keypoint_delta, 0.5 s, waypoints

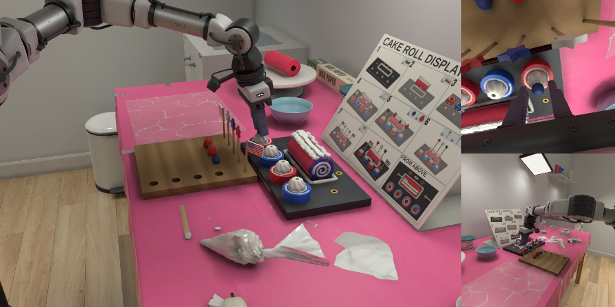R 66 442 990, 20 98 6, -26 -1 97, 32. Base. Camera 1280, -1 46 89, 100 1 0

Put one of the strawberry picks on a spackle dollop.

R448428506502499492498499507 B500500500
